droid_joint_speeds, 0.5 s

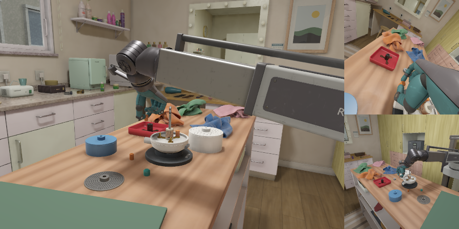R joints 8 99 194 -37 -91 92, 737 -212 100, 17 -3 -98, -18 -98 0, 0, tips 18 35 104, 19 59 104, 6 32 76, -8 29 68, -17 31 60. Torso joints 554. Base. Camera 368 434 284, 39 -90 -22, -92 -40 3

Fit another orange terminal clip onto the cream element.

[-0.10, 0.25, -0.115, -0.06, -0.38, 0.07, 1.00, 0.000, 0.000, 0.000, 0.000, 0.000, 0.000, 0.000, 0.002, -0.001, 0.000, 0.000, 0.000, 0.000, 0.001, 0.002, 0.000, 0.000, 0.000, 0.000]
